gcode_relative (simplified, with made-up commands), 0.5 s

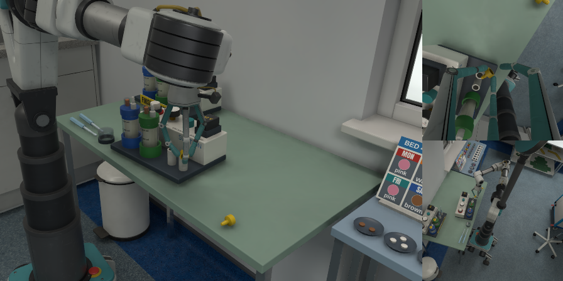R 282 -295 889, 0 0 -100, -100 -4 0, 29, tips 0 -20 200, 23 14 200, -12 9 196. Base. Camera -241 -1096 1394, 55 72 -44, 80 -59 3

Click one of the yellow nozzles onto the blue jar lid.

G91 G1 X1.4 Y3.6 Z-28.6 A0.0 B0.0 C0.0 S13.5
